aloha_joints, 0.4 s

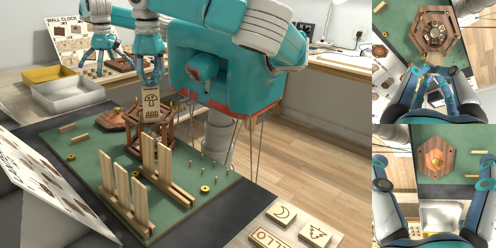R joints 84 70 -55 124 107 -100 118, 364 -241 207, -1 0 -100, 72 -69 -1, 126, tips 0 -94 108, 94 0 109, 0 92 111, -94 0 109. L joints 107 42 -69 98 -70 98 -82, 408 75 259, 2 3 -100, -96 -29 -3, 6, tips 0 9 123, 10 0 123, 0 -10 123, -11 0 122. Torso joints 381. Base. Camera 836 662 524, -61 -63 -48, -73 68 2
[1.872, 0.732, -1.213, 1.719, -1.224, 1.712, -1.423, 0.05, 0.000, 0.009, 0.123, 0.010, 0.000, 0.123, 0.000, -0.010, 0.123, -0.011, 0.000, 0.122, 1.460, 1.227, -0.960, 2.160, 1.871, -1.743, 2.056, 1.00, 0.000, -0.094, 0.108, 0.094, 0.000, 0.109, 0.000, 0.092, 0.111, -0.094, 0.000, 0.109, 0.381, 0.000, 0.000, 0.000]

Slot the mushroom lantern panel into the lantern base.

[1.797, 0.757, -1.265, 1.802, -1.285, 1.599, -1.401, 0.00, 0.000, -0.001, 0.117, -0.003, 0.002, 0.115, 0.000, 0.004, 0.115, 0.001, 0.002, 0.115, 1.461, 1.227, -0.960, 2.159, 1.872, -1.744, 2.056, 1.00, 0.000, -0.094, 0.108, 0.095, 0.000, 0.109, 0.000, 0.094, 0.109, -0.095, 0.000, 0.109, 0.380, 0.000, 0.000, 0.000]
